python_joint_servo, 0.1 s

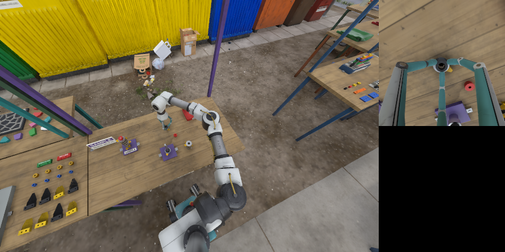R joints 97 26 -95 57 -87 87 2, 699 -138 26, 0 0 -100, -88 -47 0, 30, tips 0 -21 200, 18 11 200, -19 12 199. Torso joints 282. Camera 120 -40 952, 45 -25 -86, -49 -87 0
arm.servo_j([1.689, 0.461, -1.655, 1.000, -1.521, 1.522, 0.043])
arm.gripper.move(0.030)
arm.move_thumb(0.000, -0.021, 0.200)
arm.move_index(0.018, 0.011, 0.200)
arm.move_middle(-0.019, 0.012, 0.199)
torso.move(0.282)

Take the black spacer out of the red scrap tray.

arm.servo_j([1.686, 0.459, -1.656, 0.998, -1.521, 1.520, 0.057])
arm.gripper.move(0.037)
arm.move_thumb(0.000, -0.027, 0.199)
arm.move_index(0.022, 0.013, 0.199)
arm.move_middle(-0.023, 0.014, 0.199)
